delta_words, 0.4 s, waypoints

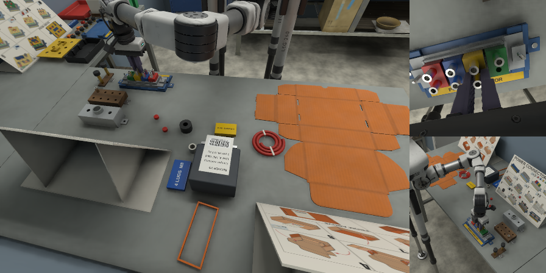R -302 459 684, 0 100 0, -98 0 21, 11. Base. Camera 524, -6 81 59, 100 7 0

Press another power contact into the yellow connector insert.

R down 3 open 15 B500500500
